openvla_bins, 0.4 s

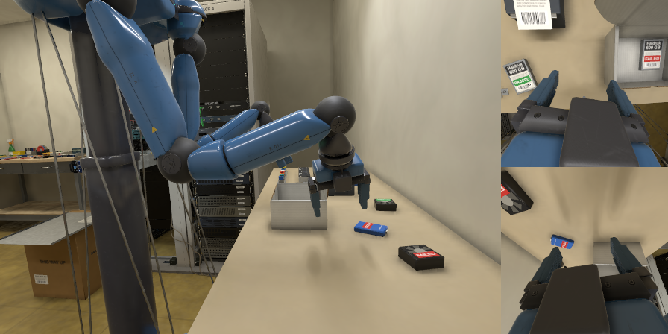R 205 88 629, 22 81 54, -98 19 11, 94. L 135 -18 1059, 44 90 -1, -37 17 -91, 94. Base. Camera 304, -6 -99 -16

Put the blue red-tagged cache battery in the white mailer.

189 131 169 163 195 155 255 128 128 128 128 128 128 255 128 128 128
